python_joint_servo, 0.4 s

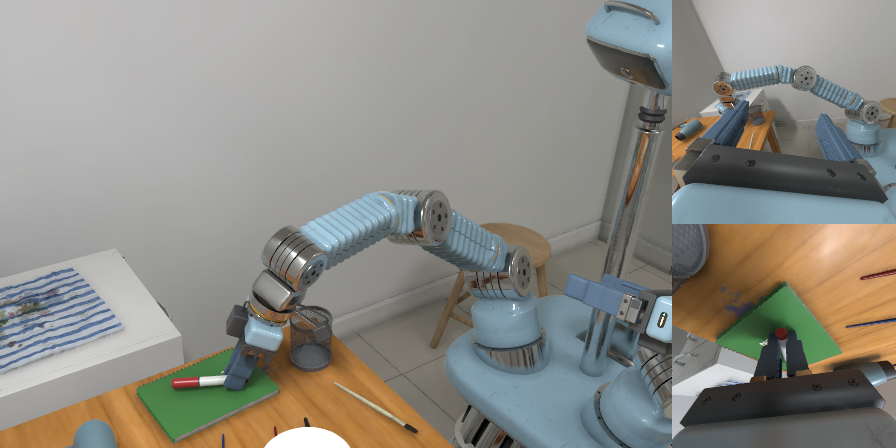R joints -19 49 -3 42 -34 76 45, 718 -153 669, 37 -19 -91, 47 89 0, 13. L joints -24 -13 -34 106 59 89 60, 363 187 881, 11 -99 -7, -92 -8 -37, 94. Torso joints 161. Camera 1097 602 1372, -53 -71 -47, -81 59 2
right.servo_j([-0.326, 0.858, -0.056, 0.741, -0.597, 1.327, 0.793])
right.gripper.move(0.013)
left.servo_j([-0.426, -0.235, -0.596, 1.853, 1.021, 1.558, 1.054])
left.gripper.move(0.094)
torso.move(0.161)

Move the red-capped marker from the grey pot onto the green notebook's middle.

right.servo_j([-0.327, 0.857, -0.057, 0.746, -0.597, 1.326, 0.794])
right.gripper.move(0.044)
